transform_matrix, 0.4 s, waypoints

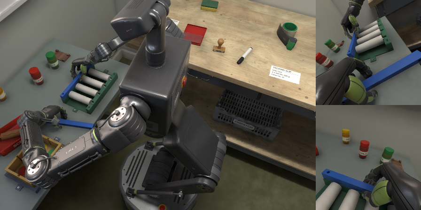R 494 -134 57, 16 43 -89, 98 -14 11, 11, tips 14 32 124, 23 58 125, 4 58 125, -10 43 56, -22 42 51. L 459 105 17, -12 -9 -99, -17 98 -7, 40, tips 16 -19 125, 24 -74 126, 6 -74 126, -10 -40 66, -22 -39 59. Base. Camera -201 628 1147, 19 -55 -81, -95 -32 0
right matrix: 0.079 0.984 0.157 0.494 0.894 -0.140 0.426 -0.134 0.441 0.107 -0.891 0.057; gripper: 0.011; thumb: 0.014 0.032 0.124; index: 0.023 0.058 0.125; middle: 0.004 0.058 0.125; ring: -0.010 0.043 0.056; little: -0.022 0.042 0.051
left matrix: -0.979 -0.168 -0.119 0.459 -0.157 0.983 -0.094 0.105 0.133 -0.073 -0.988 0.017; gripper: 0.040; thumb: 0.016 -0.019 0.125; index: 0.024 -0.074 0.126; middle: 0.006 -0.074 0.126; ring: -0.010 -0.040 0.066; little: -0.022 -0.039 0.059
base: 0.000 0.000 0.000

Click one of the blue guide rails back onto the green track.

right matrix: 0.080 0.984 0.159 0.495 0.893 -0.142 0.426 -0.134 0.442 0.108 -0.890 0.056; gripper: 0.021; thumb: 0.014 0.026 0.123; index: 0.023 0.064 0.125; middle: 0.003 0.063 0.125; ring: -0.011 0.044 0.055; little: -0.021 0.041 0.051
left matrix: -0.978 -0.167 -0.122 0.458 -0.156 0.983 -0.098 0.105 0.136 -0.076 -0.988 0.016; gripper: 0.020; thumb: 0.015 -0.028 0.125; index: 0.024 -0.062 0.126; middle: 0.006 -0.063 0.126; little: -0.021 -0.038 0.059
